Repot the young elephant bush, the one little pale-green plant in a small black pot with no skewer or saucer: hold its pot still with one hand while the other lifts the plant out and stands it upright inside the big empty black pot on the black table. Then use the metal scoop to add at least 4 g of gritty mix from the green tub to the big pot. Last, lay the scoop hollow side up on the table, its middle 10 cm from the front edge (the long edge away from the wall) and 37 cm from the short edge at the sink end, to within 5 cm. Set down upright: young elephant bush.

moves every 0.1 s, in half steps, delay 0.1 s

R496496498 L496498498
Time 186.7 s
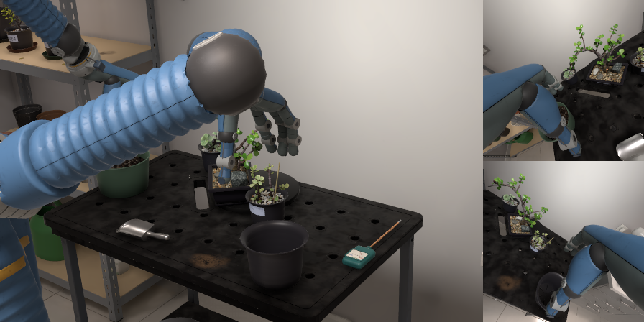C524 R495667628500600500561500579154t526483696i537667699m507668700r478668694e489577493 L411681724500600500439500421154t526517696i537333698m507332700r478331694e334535647

hold
Li502500500m501500500r500517502
Li503500500m502500500r500566490
Li504500500m503500500r502592454
R498496500 Lm503500500r504575417
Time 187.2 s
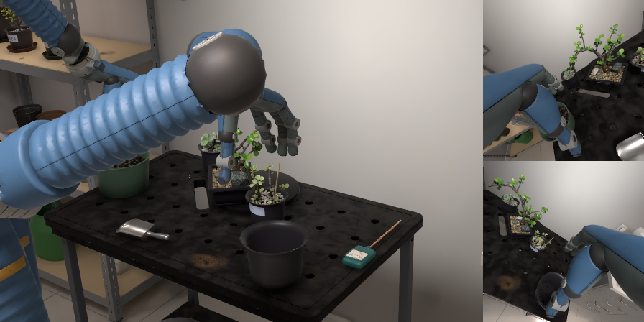C524 R495667628500600500561500579154t526483696i537667699m507668700r478668694e489577493 L411681724500600500439500421154t526517696i540333699m509332700r478383689e334535647

Lr504532430
hold
Lr500499490
hold
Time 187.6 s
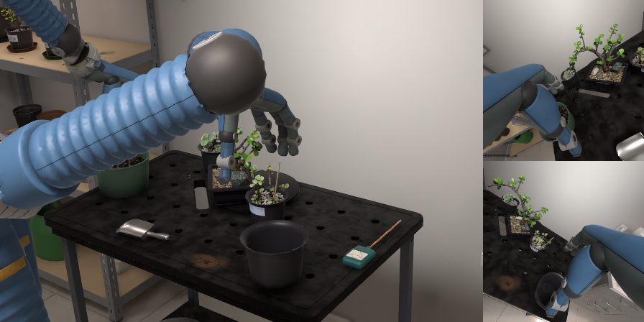C524 R495667628500600500561500579154t526483696i537667699m507668700r478668694e489577493 L411681724500600500439500421154t526518696i541333699m511332700r482436608e334535647

Lr500500499
Ri501500500m501500500r500484502
Ri503500500m502500500r500434490
Ri504500500m503500500r502408454
Rm503500500r504425417
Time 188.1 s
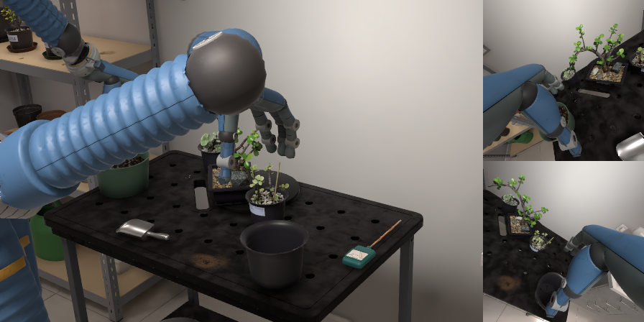C524 R495667628500600500561500579154t526483696i538667699m508668700r478638695e489577493 L411681724500600500439500421154t526518696i542333699m511332700r482435607e334535647

Rr504468430
hold
Rr500500490
Rt500501500i501498501m500499500 Lt500499500i500501501m500501500
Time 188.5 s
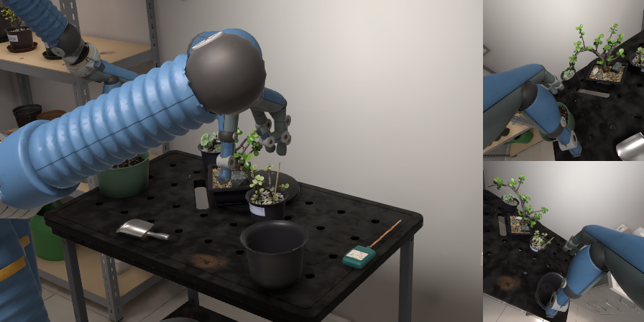C524 R495667628500600500561500579154t526482696i541667699m511668700r482564609e489577493 L411681724500600500439500421154t526518696i542333699m511332700r482435607e334535647

R494498501500496500500t500509502i500487501m500491500r500500499 L497498506500498496500t500491502i500513501m500509500
R490500503500492500500t500515502i500485501m500488500 L495498514497496492500t500485502i500514501m500512500
R487504507502482500500t500513501i500489499m500488500 L493498531493494487500m500512500
R483508513502474500500i500490499m500488500 L490496547488490479500t500497501i500497500m500500501r500500499
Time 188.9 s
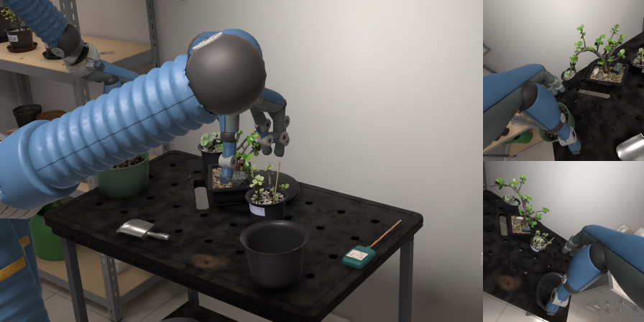C524 R495667628500600500559500580141t526490698i541654700m511659700r482564607e489577493 L411681725501600499440500420141t527510698i541346700m511341700r482435607e335535647

R477512518502464500500i500488500m500488500 L487496563486488473500t500492502i500501501m500502500r500500496
R472516520502458500500i500487500m500488500 L484498576483484467500t500502500i500502500m500502500r500500501
R470518521504454500500t500504498i500487500m500488500 L487500583481482463500t500506499i500501500m500501500r500500501
R470518521504452500500t500511500i500487500m500488500 L489502587481480461500t500496501i500506500m500507500r500500498
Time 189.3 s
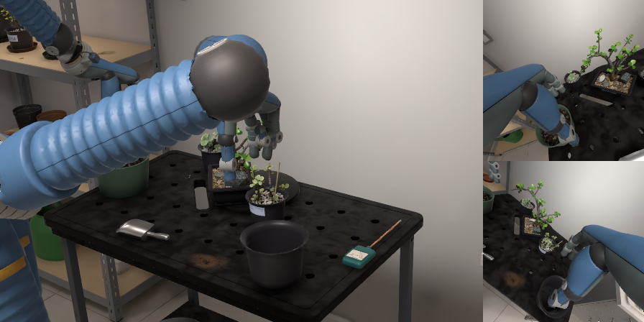C524 R492669631500600500543500590117t527499698i541639700m511644700r482564607e490579493 L410681733515599492445501417128t527500700i541347700m511346700r482435604e329536658

R472518522506452501500t500512500i500487500m500488500 L495506587481482460500t500500499i500500499m500501500r500500501e461550610
R470518523506452501500t500512500i500488500m500488500 L502512590481480460500t500501498
R472518522506454501500t500511500i500489500m500488500e522536522 L514522591483482459500r500500502
R472518522504454502500t500511500i500496500m500488500 L526530594483480459500t500503500i500500501m500501500
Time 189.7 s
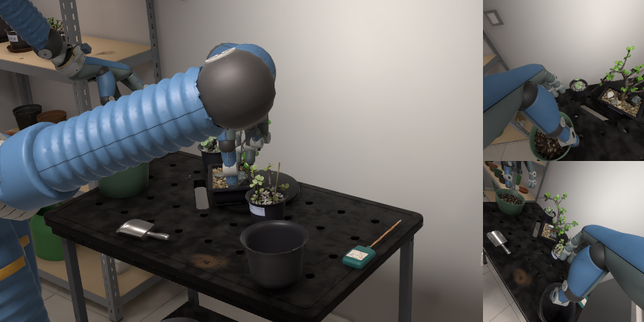C524 R487673635500600501516499599087t527512698i541622699m511628700r482564607e492583494 L411682748537591483454502411129t527503699i541348699m511348700r482435606e320543676

R470518523504452502500t500511500i500496500m500495500 L542542593483482459500t500498500i500500501m500500499
R470518523504452502500t500511500m500495500 L556550592485482461500
R470518523504452502500t500511500 L568560587487484463500m500499500e528634592
R470518523504452502500t500502500i500499500 L577566580489484467500e547640576
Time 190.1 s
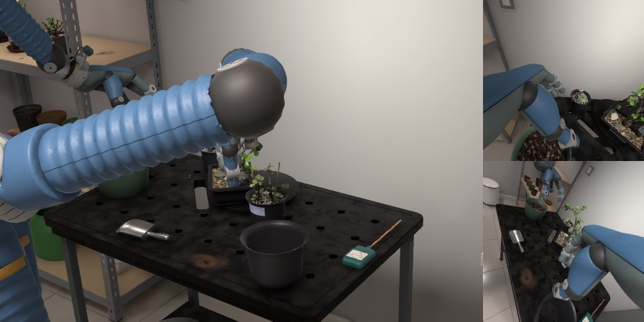C524 R483677639499600503488497599064t527526698i541615699m511617700r482564607e496588499 L419688763558579477463500407130t527503698i541347700m511348699r482435607e314558696

R470518523504452504500t500508499i500495500m500494499r500501497 L584568571491486469500e555644562
R470518523504452504500t500501500i501500500m500499500r500501500 L592570562494488472500e562648549
R470520523504454504500t500510499i500497500m500497499r500500498 L587566553496490476500e563644537
R468520523504454502500t500501500i500503500m500503500r500499502 L580560543498490480500
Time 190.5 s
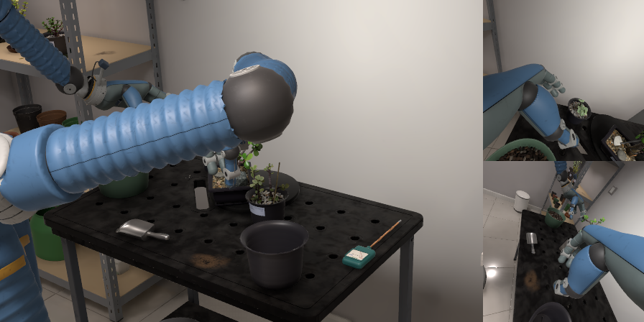C524 R478680643498600504460496592052t527534698i542612699m511612699r482565605e499593506 L434699776571566476469499405130t527503698i541347700m511347700r482435607e319580708

R470518521502456502500 L563546533499492484500
R471514518502460502500 L546532522499492488500
R477510514502468502500 L529518514
R481508512502476502500
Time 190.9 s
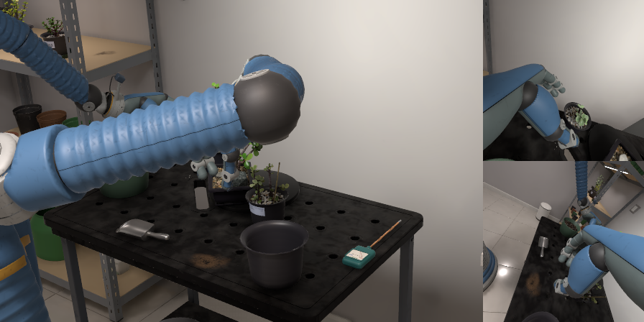C524 R474684647496600504437494578053t527535698i542615699m511614699r482564607e501597516 L445708783577558476471499404130t527503698i541347700m511347700r482435607e325598712

R488504505502486500500
hold
hold
R496496500
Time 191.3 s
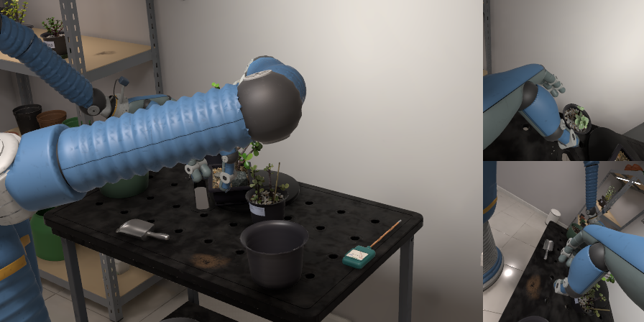C524 R472685648495600505429493570054t527535698i542615699m511615699r482564607e502599520 L448709784579557477473500404130t527503698i541347700m511347700r482435607e327600712

hold
hold
hold
L498496496
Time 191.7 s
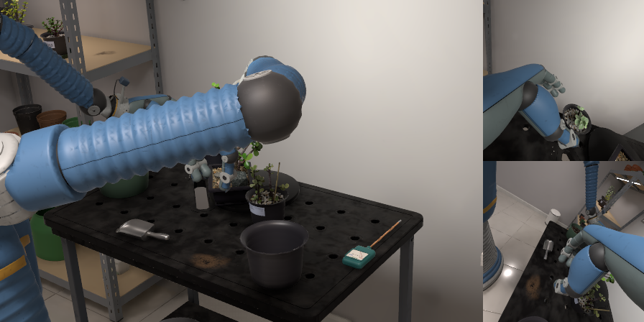C524 R472685648495600505429493570054t527535698i542615699m511615699r482564607e502599520 L448709784579557478473500404130t527503698i541347700m511347700r482435607e327600712

R496494498 L498494494
L496492494
R496494498
R496494498
hold
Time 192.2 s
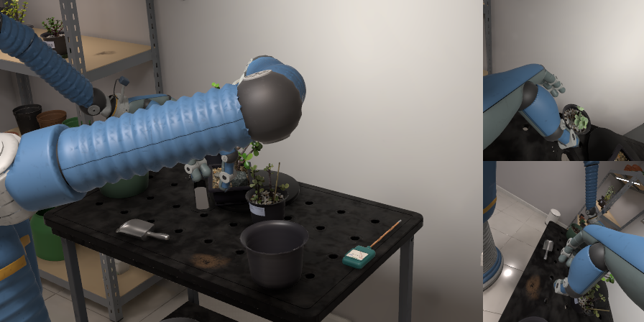C524 R472685648495600505429493570054t527535698i542615699m511615699r482564607e502599520 L448709784579557478473500404130t527503698i541347700m511347700r482435607e327600712

hold
hold
L505508494t500495500i500503500m500505500
L515520491
L529538488
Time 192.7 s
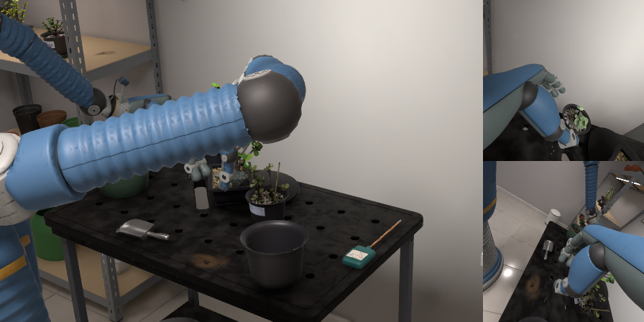C524 R471685648495600505429493570054t527535698i542615699m511615699r482564607e502599520 L448710783579557478473500404125t527500698i541349700m511350700r482435607e327600712

L539550487t499500500i500498500m500501500
L547558484t500497500i500501500m500502500r500500499
L549560482m500503500r499500500
L547552484t500496500i500510500m500505500r500500501
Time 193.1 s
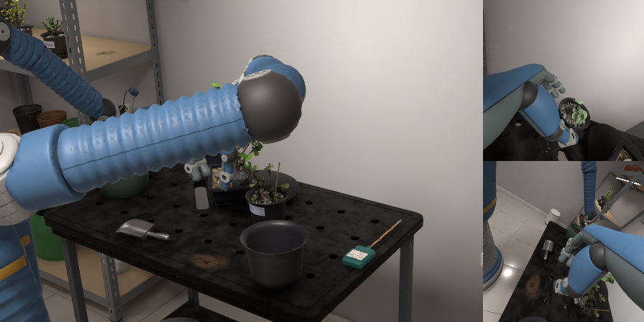C524 R472685648495600505429493570054t527535698i542615699m511615699r482564607e502599520 L455719781578557477472499404120t527497698i541350700m511353700r482435606e332608711

L543540484t500496500i500510500m500505500r500500501
L537526487t500496500i500502500m500505500
L531514487t500496500i500502500
L519506490t500494501m500503500r500500498
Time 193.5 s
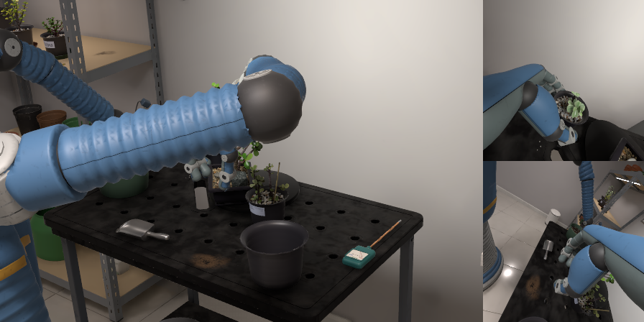C524 R471685648495600505429493570054t527535698i542615699m511615699r482564607e502599520 L463726779579557477472499404108t527492698i541358700m511359700r482435607e337618709

Lt500499500i500500499m500501500r500500499
L500498496502498500500t500497500i500499500m500502500
Lt500490499i500503500m500506499r500499496
Lt500502500i500502500m500499500r500500501
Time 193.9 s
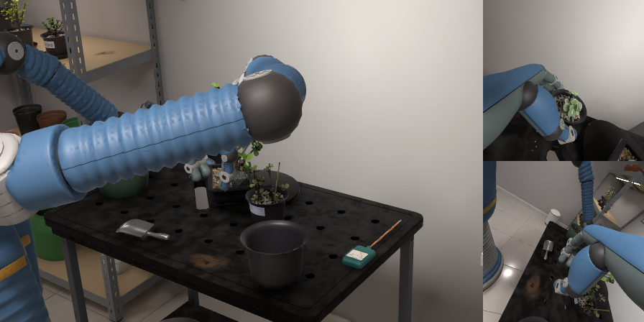C524 R471685648495600505429493570054t527535698i542615699m511615699r482564607e502599520 L465727779579557478473500404102t527488698i541358700m511361700r482435606e340620708

hold
hold
Lm500499500
hold
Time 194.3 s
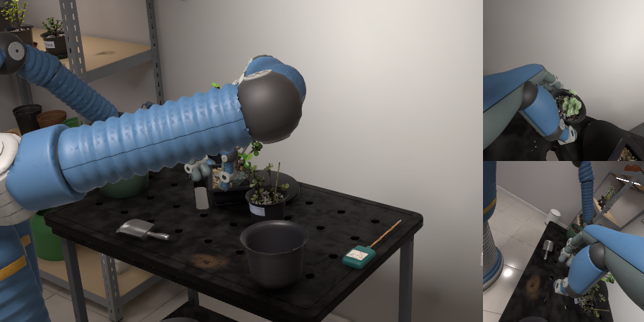C524 R472685648495600505429493570054t527535698i542615699m511615699r482564607e502599520 L465727779579558478473500404104t527490698i541360700m511360700r482435607e340620708

hold
hold
hold
hold
